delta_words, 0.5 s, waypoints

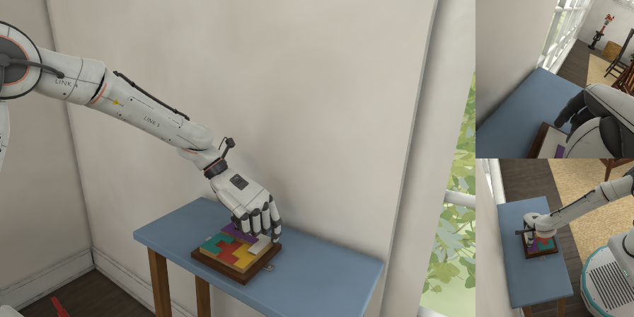R 46 434 687, 14 98 16, 80 -1 -61, 61, tips 21 10 177, 21 122 178, 9 62 105, -14 57 92, -31 56 82. Camera 485, 0 32 95, 100 1 0

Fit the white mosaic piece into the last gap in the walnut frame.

R left 27 up 53 near 21 tipaway 0 open 1t500500500i500500500m500500501r500500502l501499503
